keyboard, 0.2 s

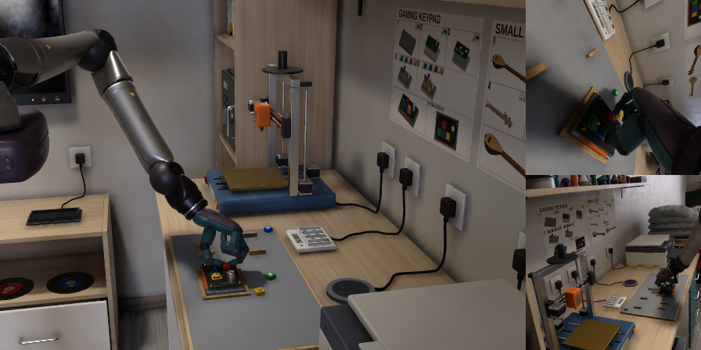R -76 618 1238, 11 88 -46, 97 0 22, 7, tips 18 31 106, 18 62 109, 6 45 63, -10 43 56, -22 42 51. Base. Camera 1441, 0 31 95, 100 0 0

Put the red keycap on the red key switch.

> z7 thumb -1 -3 0 index -1 4 -1
